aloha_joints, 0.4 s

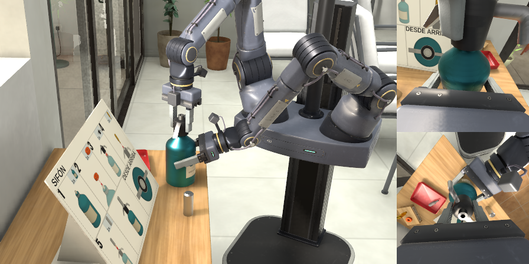R joints -40 31 -58 103 7 55 172, 439 -269 190, 0 0 -100, 15 99 0, 45. L joints -33 73 10 99 -12 -42 -23, 442 -274 83, 47 -80 -37, -86 -50 0, 89. Torso joints 480. Base. Camera 1546 359 773, -80 -41 -43, -47 88 3
[-0.571, 1.278, 0.168, 1.736, -0.204, -0.726, -0.396, 0.81, -0.701, 0.535, -1.004, 1.795, 0.127, 0.963, 3.005, 0.41, 0.480, 0.000, 0.000, 0.000]

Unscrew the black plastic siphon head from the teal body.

[-0.570, 1.284, 0.167, 1.735, -0.205, -0.729, -0.396, 0.71, -0.702, 0.532, -1.006, 1.797, 0.125, 0.964, 2.883, 0.31, 0.480, 0.000, 0.000, 0.000]
